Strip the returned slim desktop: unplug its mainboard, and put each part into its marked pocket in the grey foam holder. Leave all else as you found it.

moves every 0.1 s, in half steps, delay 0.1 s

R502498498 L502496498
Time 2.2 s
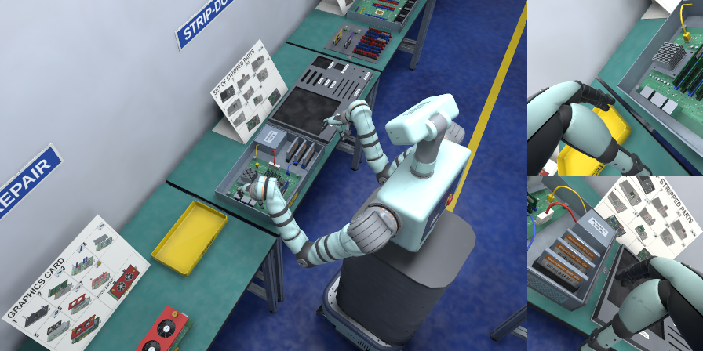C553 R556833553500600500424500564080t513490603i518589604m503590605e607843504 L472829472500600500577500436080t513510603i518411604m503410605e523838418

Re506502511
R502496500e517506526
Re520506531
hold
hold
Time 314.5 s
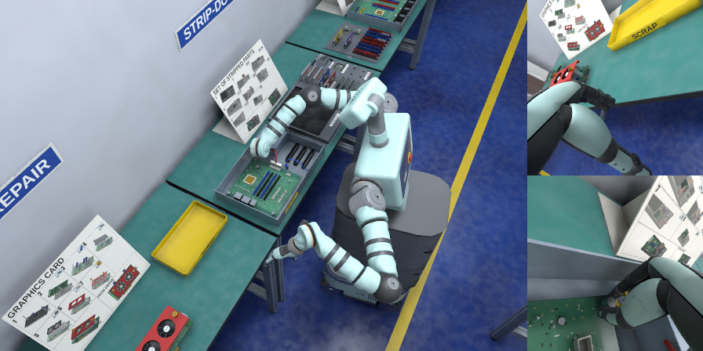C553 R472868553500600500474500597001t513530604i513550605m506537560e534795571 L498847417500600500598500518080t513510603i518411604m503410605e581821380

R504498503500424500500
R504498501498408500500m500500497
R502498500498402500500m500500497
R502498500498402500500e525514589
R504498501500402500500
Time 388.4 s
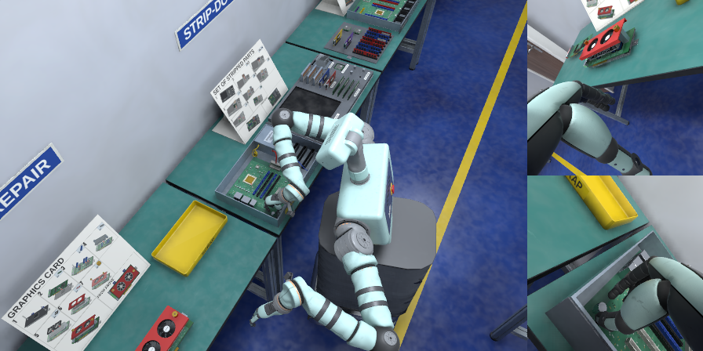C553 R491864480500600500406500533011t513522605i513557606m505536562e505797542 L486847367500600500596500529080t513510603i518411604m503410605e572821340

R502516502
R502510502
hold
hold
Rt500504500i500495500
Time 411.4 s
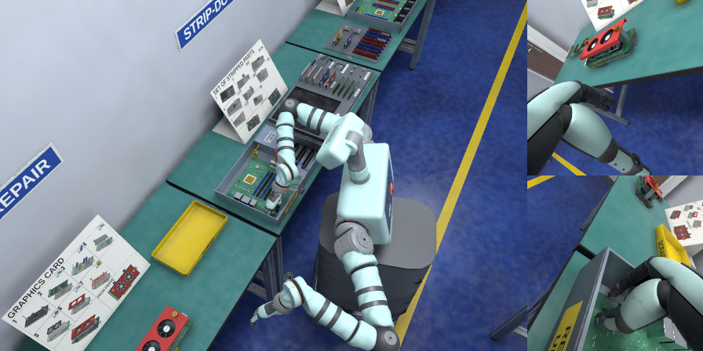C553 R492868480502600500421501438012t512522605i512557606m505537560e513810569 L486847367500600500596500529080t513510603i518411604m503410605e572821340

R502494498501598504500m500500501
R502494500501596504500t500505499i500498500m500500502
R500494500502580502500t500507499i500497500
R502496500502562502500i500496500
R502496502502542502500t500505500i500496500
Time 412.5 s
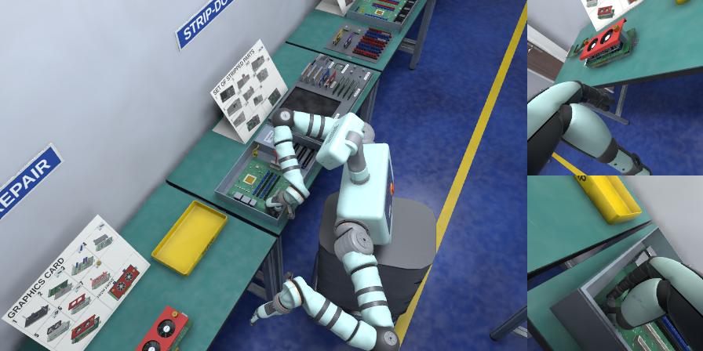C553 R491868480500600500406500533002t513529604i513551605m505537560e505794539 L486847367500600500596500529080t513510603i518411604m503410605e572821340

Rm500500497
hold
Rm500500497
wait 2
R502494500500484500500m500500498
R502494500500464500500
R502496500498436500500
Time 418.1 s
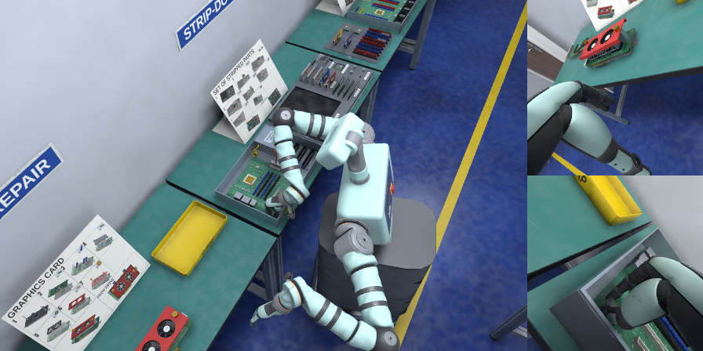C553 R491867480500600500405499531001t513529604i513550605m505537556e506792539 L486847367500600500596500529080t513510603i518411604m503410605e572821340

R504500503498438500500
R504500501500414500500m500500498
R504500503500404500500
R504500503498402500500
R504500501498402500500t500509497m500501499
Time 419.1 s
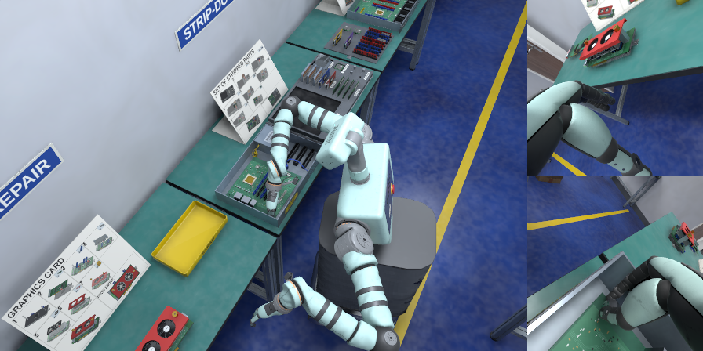C553 R492867480500600501474501403001t512530604i513550606m506538553e514809572 L486847367500600500596500529080t513510603i518411604m503410605e572821340

R502498502498402500500
R502500500498402500500
R502500500498402500500
R502498500500406498500
R502496500500426500500
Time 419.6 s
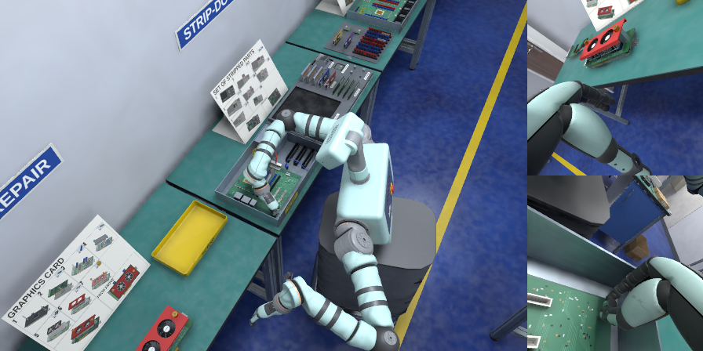C553 R491867480500600500561499421001t512529604i513550605m506538553e509819563 L486847367500600500596500529080t513510603i518411604m503410605e572821340

R502496500500452500500
R502492500502476500500
R504486501
R504480501
R502478502
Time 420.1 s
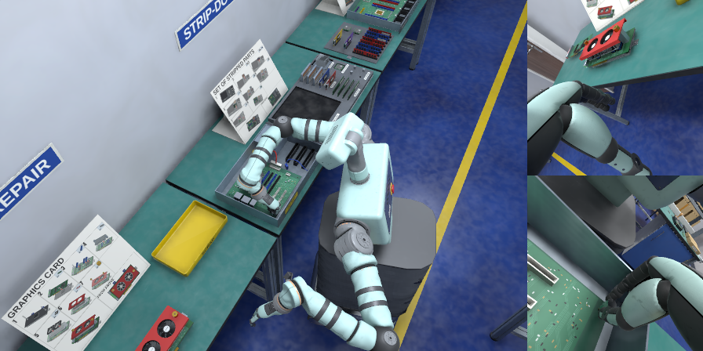C553 R492866480501600500583500444002t512529604i513549605m506538553e506819553 L486847367500600500596500529080t513510603i518411604m503410605e572821340

R502480502t502511496
R502484500
R502490500
hold
hold
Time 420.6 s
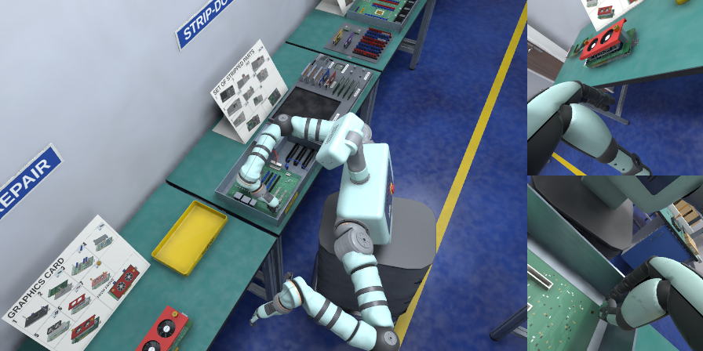C553 R491862480501600500583500444002t512529604i513549605m506538553e506816553 L486847367500600500596500529080t513510603i518411604m503410605e572821340

R502492502500508500500
R502486502500518500500
R504478503500532500500
R503470505498546500500
R503466507498554502500e519474545
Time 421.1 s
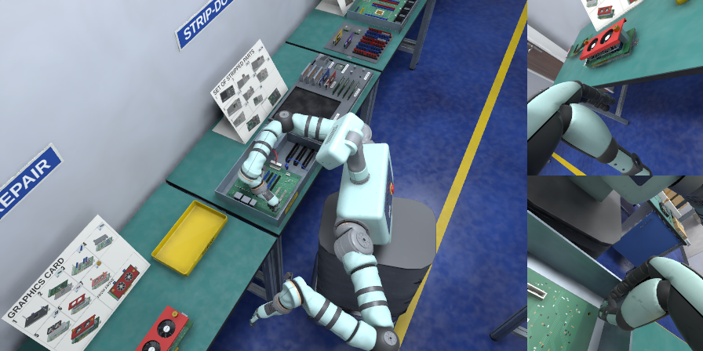C553 R491859480501600501571500429002t512529604i513549605m506538553e507815557 L486847367500600500596500529080t513510603i518411604m503410605e572821340

R502466511500560500500
R502468513500564500500
R502470521498564500500
R502466549498560500500
R500464580500558500500
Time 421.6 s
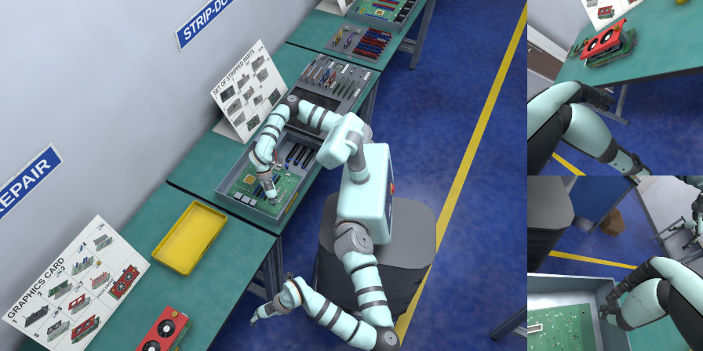C553 R491851484501600500519500402002t512529604i513549605m506538553e514806570 L486847367500600500596500529080t513510603i518411604m503410605e572821340

R500474608500552500500
R499490626500548500500e597478585
R497498634500546500500
R500498633500544500500
R502498633502546498500
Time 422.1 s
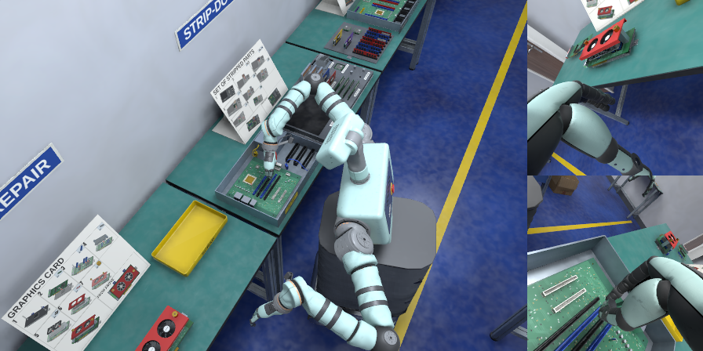C553 R490847516499600499471499404002t512529604i513549605m506538553e539798593 L486846367500600500596500529080t513510603i518411604m503410605e572821340

R501498635502546498500
R507498634502546498500
R514498633502548498500
R520498633502550500500
R526498632502552500500
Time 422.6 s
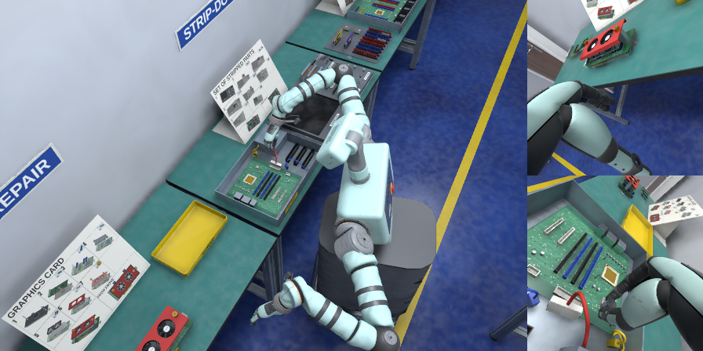C553 R492846553500600499431499427002t512529604i513549605m506538553e569796604 L486846367500600500596500529080t513510603i518411604m503410605e572821340

R533498629500552498500
R535498628500552498500
R539498628502552498500
R544498627502554498500e565490483
R553498623502554500500
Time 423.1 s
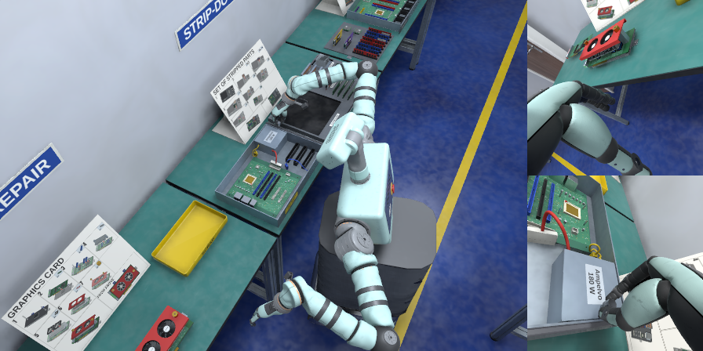C553 R501846588500600499405499470002t512529604i513549605m506538553e593791601 L486846367500600500596500529080t513510603i518411604m503410605e572821339

R561498621502554500500
R571498612502554498500
R580498608502554498500
R587498603502554498500e547488471
R592498598502552498500e542490472
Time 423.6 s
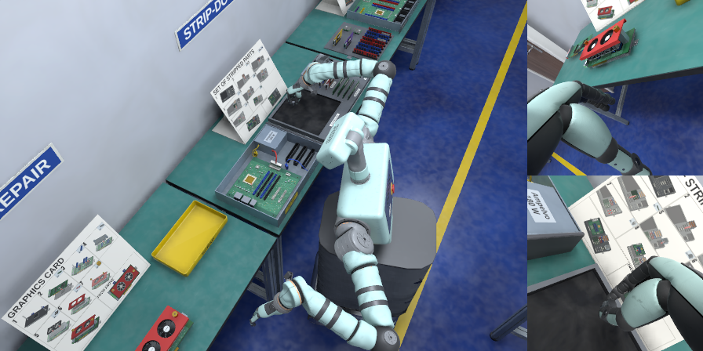C553 R520846619499600499402499521002t512529604i513549605m506538553e609787594 L486846368500600500596500529080t513510603i518411604m503410605e572821339

R595498595500552498500
R597498593500552498500t503511497i502490497
R601500588500552498500
R603498584502552498500
R610498580503550496500
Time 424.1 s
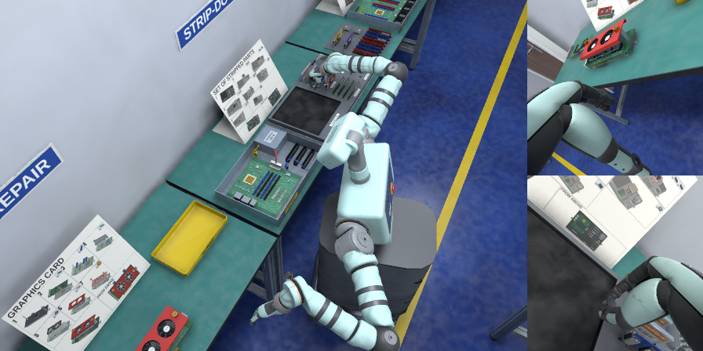C553 R546847645499600499425500566001t513530604i514550606m505538553e619783586 L486846368500600500596500529080t513510603i518411604m503410605e572821339

R613498574500548498500e511492486
R615498568500548498500e510496490
R617498565500548498500
R619498565500546498500
R617500565501546496500
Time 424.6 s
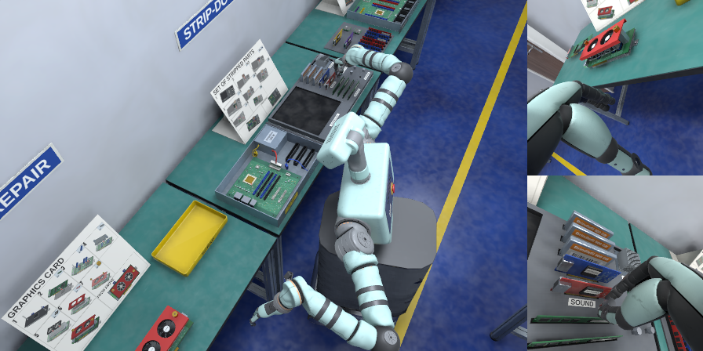C553 R577846664498600499462500592001t514530604i514550606m505538553e622781582 L486846368500600500596500529080t513510603i518411604m503410605e572821339

R618504563501548496500
R610512559502546498500
R583536545502534498500
R551558529501518496500
R524552513501508496500
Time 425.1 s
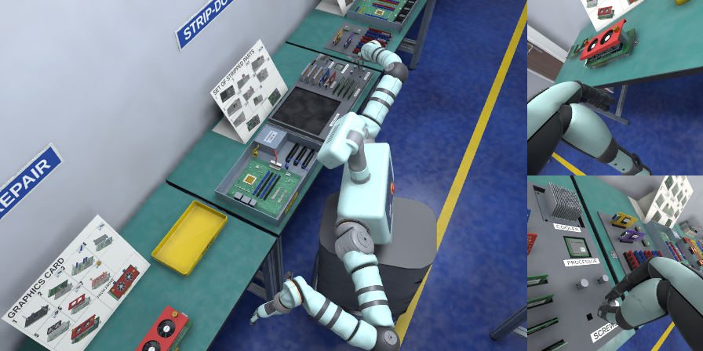C553 R604853679499600500499500600001t514530604i514550606m505538553e619784587 L486846368500600500596500529080t513510603i518411604m503410605e572821339

R507534504
R500516498
R500502498
hold
hold
hold
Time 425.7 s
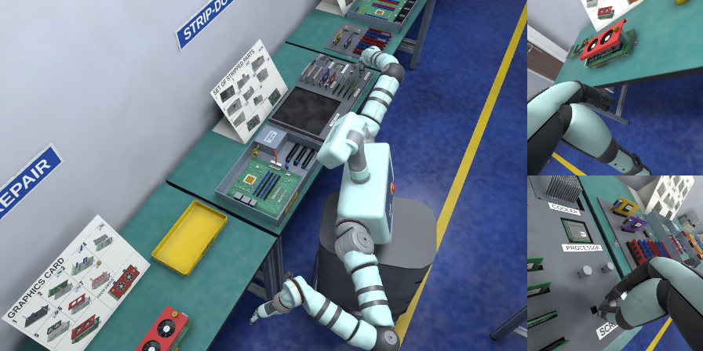C553 R606860680500600500501500600001t514530604i514550606m505538553e617787590 L486846368500600500596500529080t513510603i518411604m503410605e572821339

Rt501509497i501488496
hold
R500496498
hold
R500498498
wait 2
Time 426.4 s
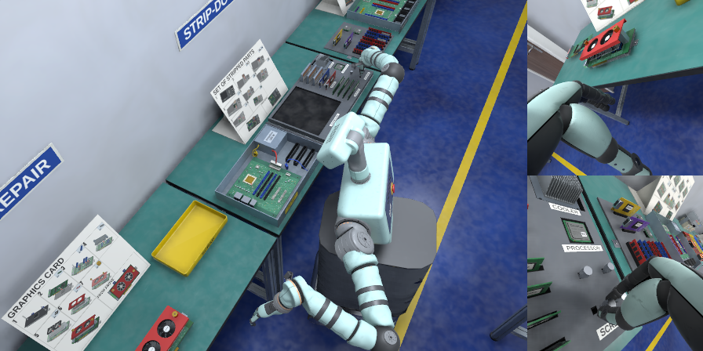C553 R605860680500600500501500600002t514529604i513549606m506538553e616787590 L486846368500600500596500529080t513510603i518411604m503410605e572821339

hold
R501500496
R501504496
R501506496
R501506496
R502506498
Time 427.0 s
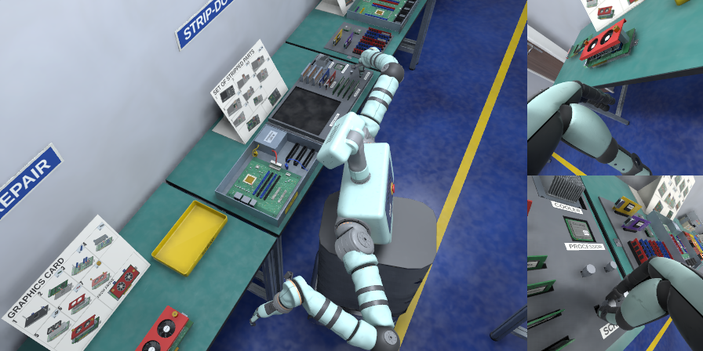C553 R605861679500600500501500600002t514529604i513549606m506538553e616787590 L486846368500600500596500529080t513510603i518411604m503410605e572821339

R502506498
R500506498t500510496i502489496
R500506498
R502496498
hold
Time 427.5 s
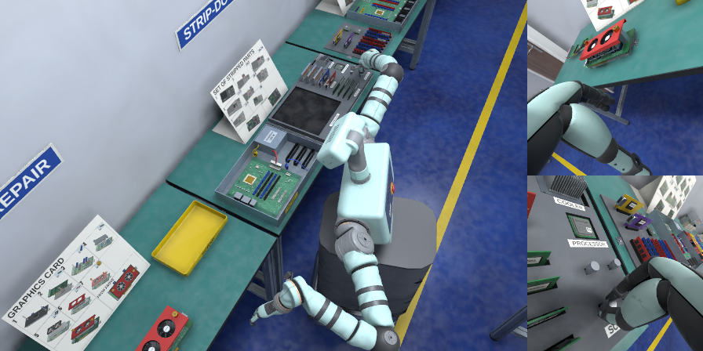C553 R605863679500600501501499600001t513530604i513550606m506538553e616788591 L486846367500600500596500529080t513510603i518411604m503410605e572821339

hold
hold
hold
hold
R500492498
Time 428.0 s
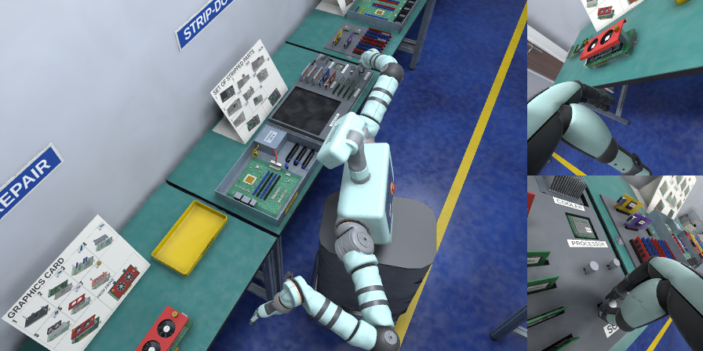C553 R605863679500600500501500600001t513529604i513550606m505538553e616788590 L486846368500600500596500529080t513510603i518411604m503410605e572821339

R500486498
R502482498
R502484498
R502488498
hold
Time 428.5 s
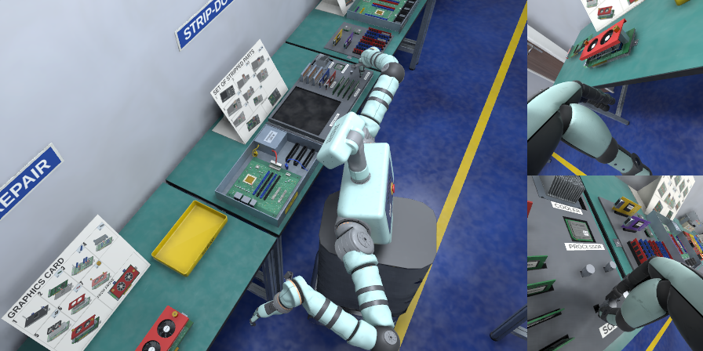C553 R605860679500600500501500600001t513529604i513550606m506538553e617787590 L486846368500600500596500529080t513510603i518411604m503410605e572821339

hold
hold
R500500500
R500502500
R502504500
R502506500
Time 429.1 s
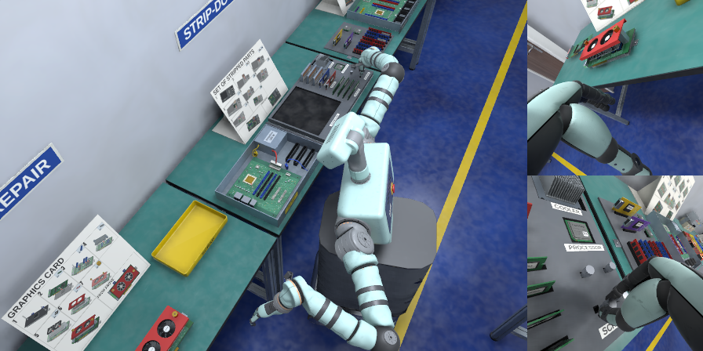C553 R605860679500600500501500600001t513529604i513550606m505538553e616787590 L486846368500600500596500529080t513510603i518411604m503410605e572821339

R502506500
R502506498
R500506498
R500506498
R502506498
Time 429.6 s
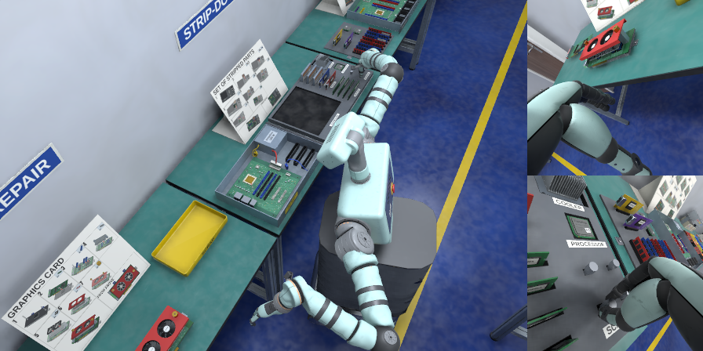C553 R605863680500600500501500600001t513529604i513550606m506538553e616788591 L486846368500600500596500529080t513510603i518411604m503410605e572821339

R502504498
R502496498
hold
hold
hold
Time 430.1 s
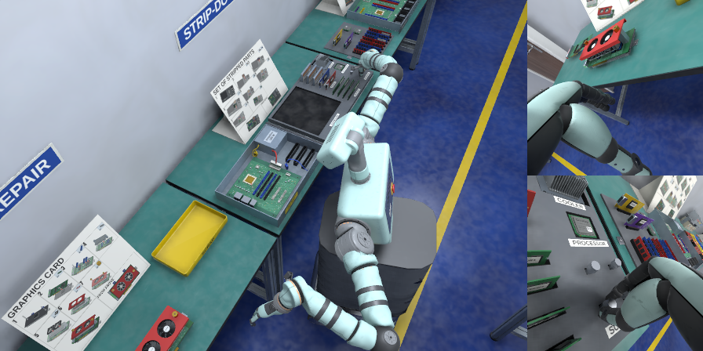C553 R605863680500600500501500600002t513529604i513549605m506538553e616788591 L486846368500600500596500529080t513510603i518411604m503410605e572821339

hold
hold
Rt501508498i501491497
R502496498t500503499i500497499
Rt500499500i500501500
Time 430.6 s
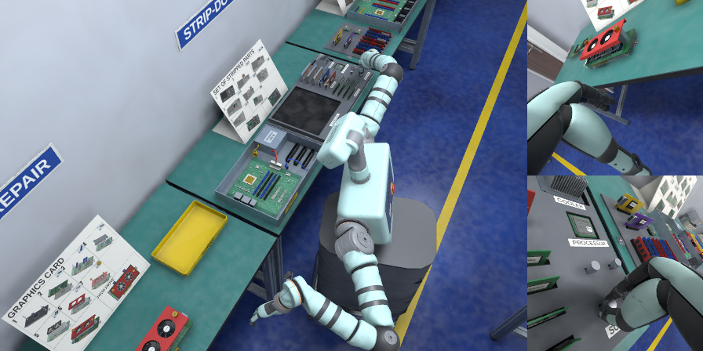C553 R605863680500600500501500600002t513529604i513549605m505538553e616788591 L486846368500600500596500529080t513510603i518411604m503410605e572821339

Rt500499500i500501500
Rt500498500i500502500
Rt500498500i500502500
Rt500495500i500506500m500500501
Rm500498503
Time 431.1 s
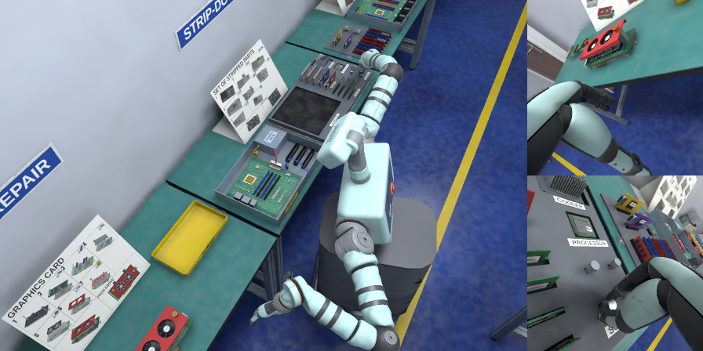C553 R605863680500600500501500600006t512526604i513552606m506538553e616788591 L486846368500600500596500529080t513510603i518411604m503410605e572821339

R500496500m500499503
Rm500499506
Rm500500505
R502490498t500499501m500500505
R502480498m500500502
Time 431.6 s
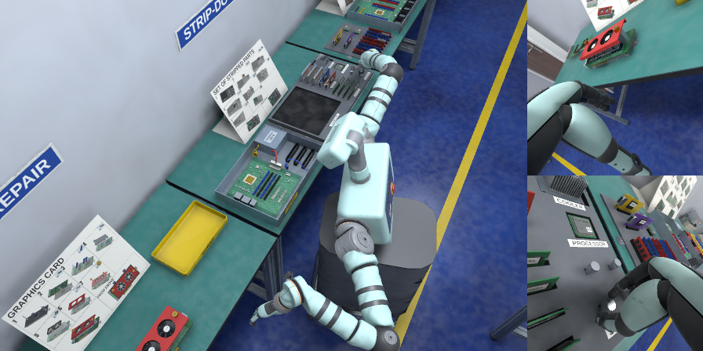C553 R605863680500600500501500600011t512522604i513557606m506536559e616788591 L486846368500600500596500529080t513510603i518411604m503410605e572821339

R502468498m500500502
R500460498
R500464498
R502474498
hold
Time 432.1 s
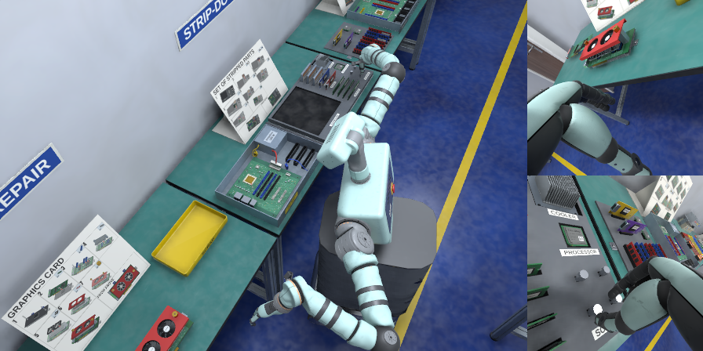C553 R605856680500600500501500600012t512521605i513557606m506536562e617786589 L486846368500600500596500529080t513510603i518411604m503410605e572821339

hold
hold
Rt501499500i500501500m500500501
Rt500492501i500509501m499500508
Rt500481501i501520501m498512529
Rt500473499i501526499m497537540
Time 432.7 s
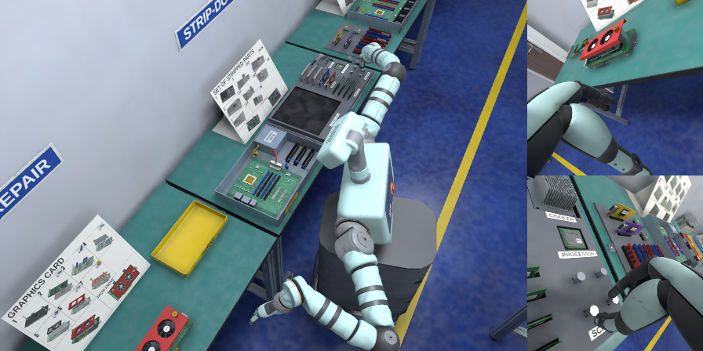C553 R605855680500600500501500600015t513520605i513560606m505536564e617785588 L486846368500600500596500529080t513510603i518411604m503410605e572821339

Rt501475497i502522497m498549532
Ri504513497m500537514
Rm501521501
Rm501511500
Rt500499500
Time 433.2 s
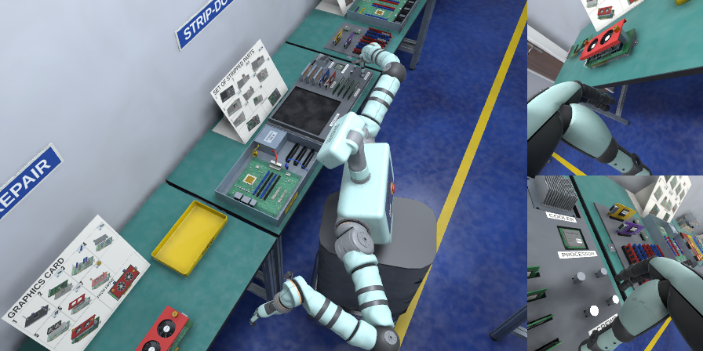C553 R605855680500600500501500600080t513490603i517589604m503583605e617785588 L486846368500600500596500529080t513510603i518411604m503410605e572821339

hold
hold
R500486498500492500500t500506501i500495501m500496500
R498476498500482500500t500505501m500495500
R495470497500474502500t500505501i500496501m500495500
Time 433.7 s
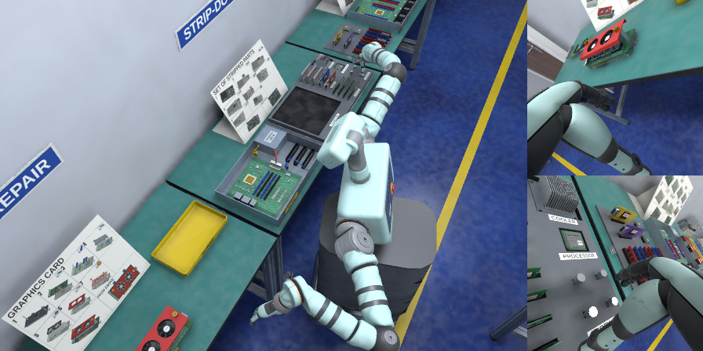C553 R605853680500600500496500600080t513492604i518586605m504588605e618786588 L486846368500600500596500529080t513510603i518411604m503410605e572821339

R485466493500470502500t500505501i500496501m500499500
R459470481500476500500t500501500i500499500m500498500
R430478472500484500500t499503500i500497500m500497500
R411486466500488500500t500503500i500497500m500495500
R400492461500490502500m500499500
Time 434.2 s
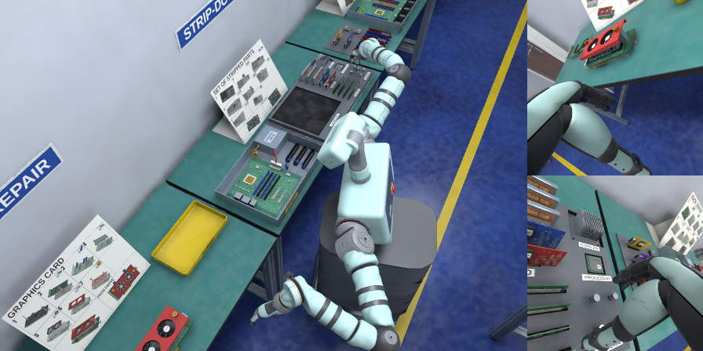C553 R593846675500600500475500597072t513497604i517582605m504583605e622786585 L486846368500600500596500529080t513510603i518411604m503410605e572821339

R396496460500490502500t500510501i500493501m500497500
R398498461500488502500t500502500i500498500m500499500
R398498461500488502500t500499500i500501500m500498500
R398498459500490502500
R399498455498490500500e473496513
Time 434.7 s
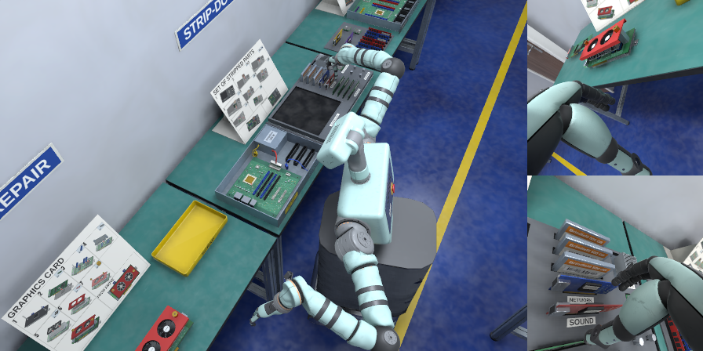C553 R564846665500600501465499594065t513501605i517579606m504580605e614778586 L486846368500600500596500529080t513510603i518411604m503410605e572821339

R400498451500488500500
R404496448500488502500
R407496444500488502500
R408498439500488502500
R411498435500488502500
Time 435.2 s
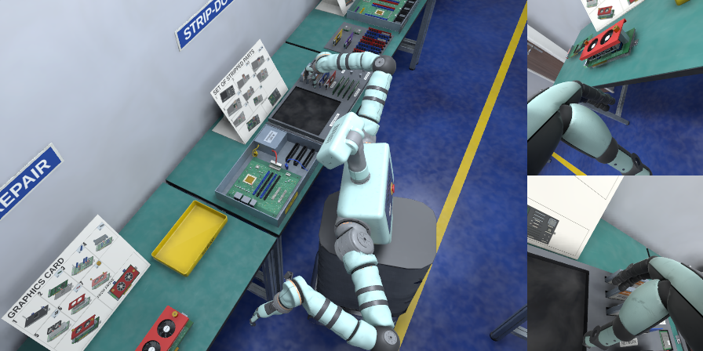C553 R537846650500600501456500590067t513500605i518580606m504580605e607777590 L486846368500600500596500529080t513510603i518411604m503410605e572821339

R414498433500486500500
R414498430498486500500
R417498426498488502500
R421496425500488502500
R429496418500486502500
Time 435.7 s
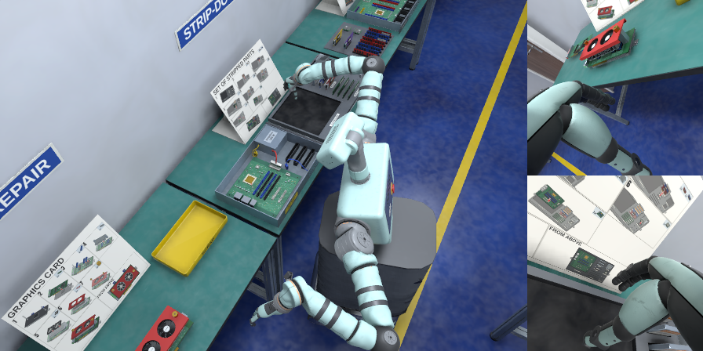C553 R513846631500600500445500584067t513500605i517580606m504580605e598782596 L486846368500600500596500529080t513510603i518411604m503410605e572821339

R434498411500486502500
R441498408500488500500
R446498403500488500500
R453498401500486502500
R460496398498486502500e438542514
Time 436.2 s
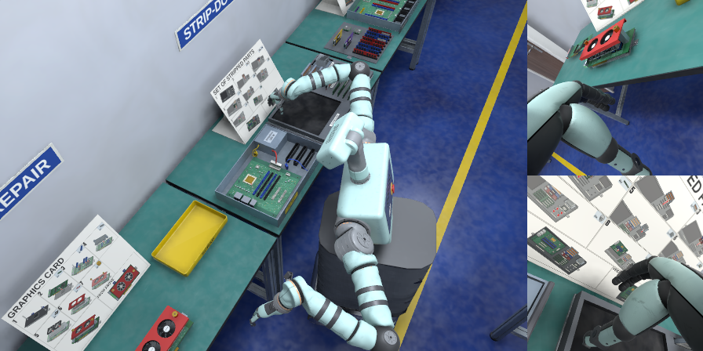C553 R495846605500600501436499577067t513500605i517580606m504580605e586794603 L486846368500600500596500529080t513510603i518411604m503410605e572821339

R462496394498488500500e429540510
R464498395500488500500
R469498394500488500500
R473496392498488500500
R479498392498488500500
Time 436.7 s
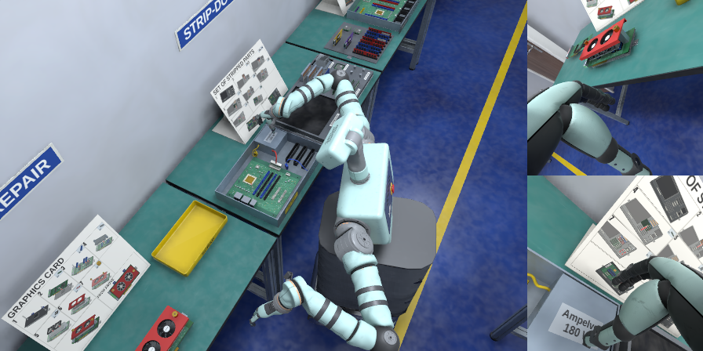C553 R485846576500600500427500568067t513500605i517580606m504580605e566805605 L486846367500600500596500529080t513510603i518411604m503410605e572821340

R484498391500488500500
R488498389500488500500
R492498390498488500500
R496498391498490500500
R496496389500490500500
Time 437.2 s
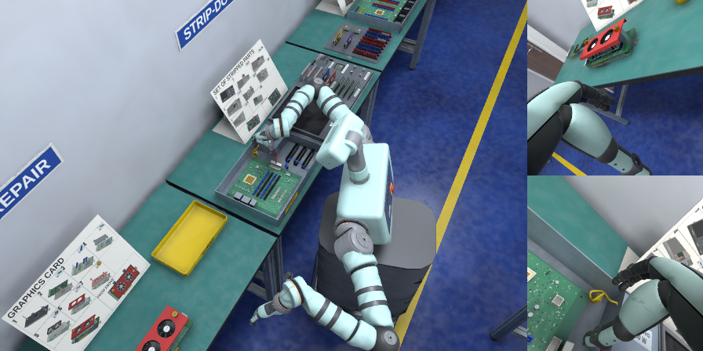C553 R481846546500600500420500560067t513500605i517580606m504580605e541808597 L486846367500600500596500529080t513510603i518411604m503410605e572821340

R496496389500488502500
R498500389498488502500e425492430
R499510394498488500500e430504424
R500526402498488500500e439516426
R500550431e456538446
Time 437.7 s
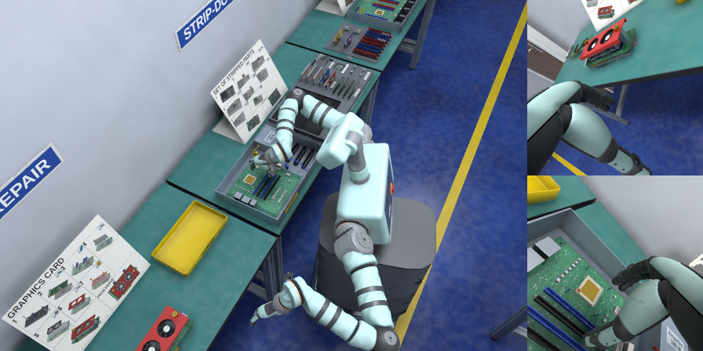C553 R480848515500600500414500551067t513500605i517580606m504580605e520805578 L486847367500600500596500529080t513510603i518411604m503410605e572821340

R501568464e474556468
R501558486
R502536498
R504516503
hold
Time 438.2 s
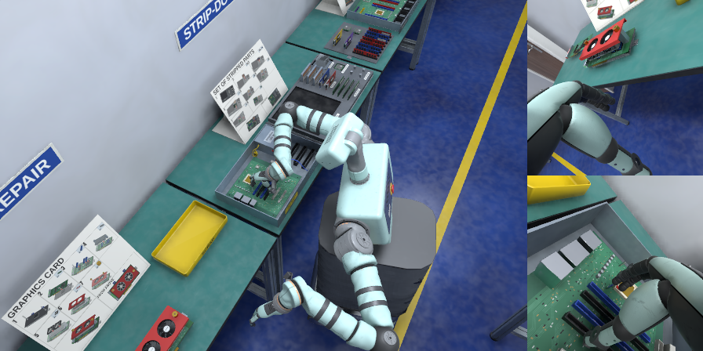C553 R479862508500600500413500550067t513500605i517580606m504580605e513814569 L486847367500600500596500529080t513510603i518411604m503410605e572821340

R502498500
R502498500
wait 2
R504496503
R505496503
R504498503
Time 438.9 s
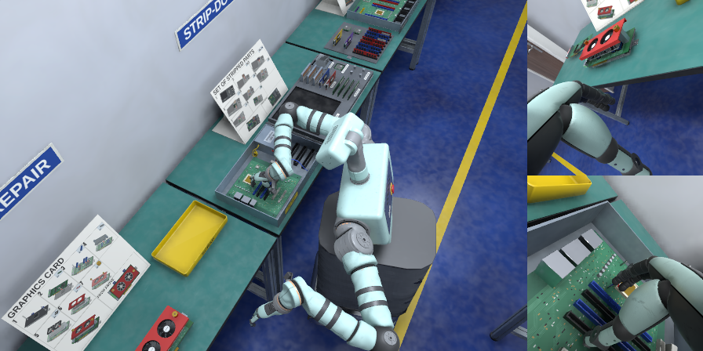C553 R480862508500600499413500550067t513500605i517580606m504580605e513815570 L486847367500600500596500529080t513510603i518411604m503410605e572821340

hold
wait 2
R504498501
R504502501
R502506502
R502508502
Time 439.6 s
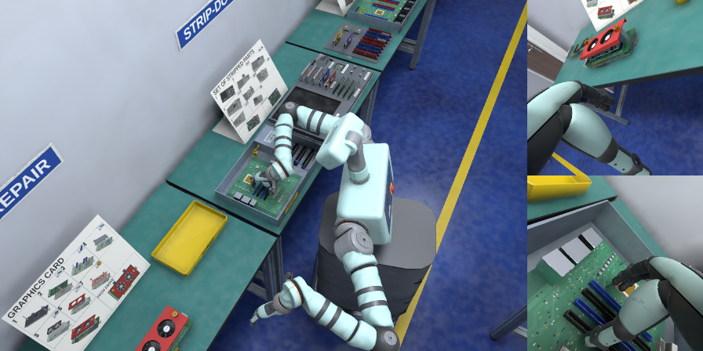C553 R480863508500600499413500550067t513500605i517580606m504580605e513815570 L486847367500600500596500529080t513510603i518411604m503410605e572821340

R502508500
R502506500
R502506500
R504508501
R504508501
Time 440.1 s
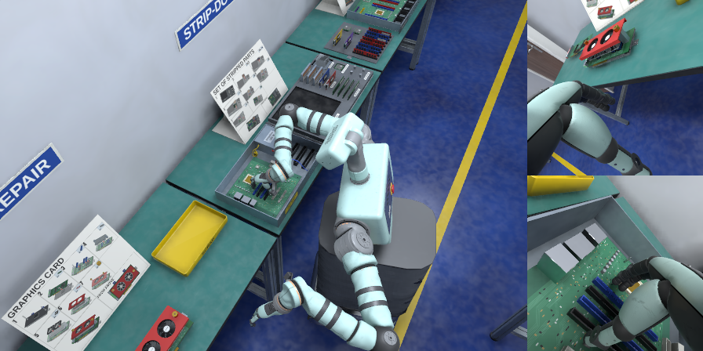C553 R480866508500600500413500550067t513500605i517580606m504580605e513818570 L486847367500600500596500529080t513510603i518411604m503410605e572821340

R502508502
R502508502
R502508500502500498500
R502508500
R502506500500500500500
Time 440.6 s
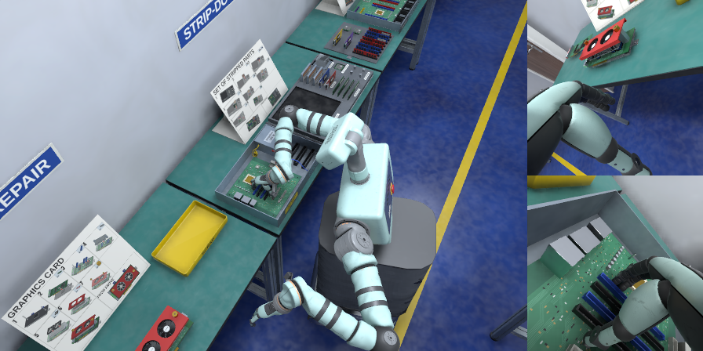C553 R480869508500600500413500550067t513500605i517580606m504580605e513820569 L486847367500600500596500529080t513510603i518411604m503410605e572821340

R502498500
Rt500499500
R502498502
hold
hold
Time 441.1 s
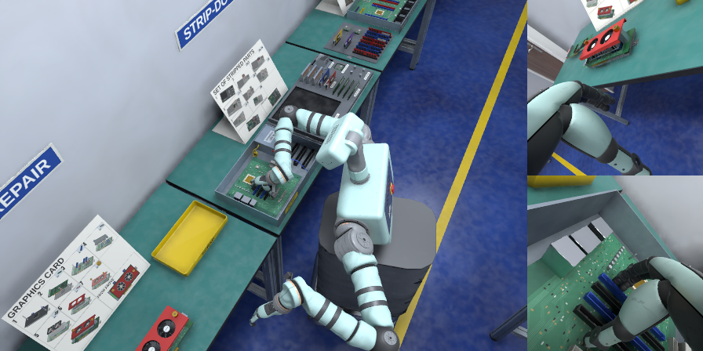C553 R480869508500600501413500550068t513499605i517580606m504579605e513820569 L486847367500600500596500529080t513510603i518411604m503410605e572821340

hold
Ri500499500m500498501
Rt500503500i500496500m500495501
Rm500495500
Rt500503500i500496500
Rt500503500i500496500m500495500
Rt500503500i500501500m500495500
R504500501m499500500
Rt500500499m500501500
Rt500504500i500496500m500497500
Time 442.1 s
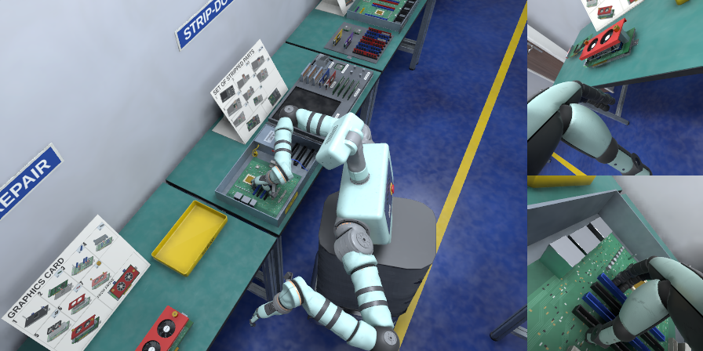C553 R480869508500600501413500550060t513503605i517577606m504576605e513820569 L486847367500600500596500529080t513510603i518411604m503410605e572821340

Rt500512500i500490500m500494500
Rt501520499i500485499m500491499
Rt501521498i500486499
R504498501t501522498i500484499m500490499
hold
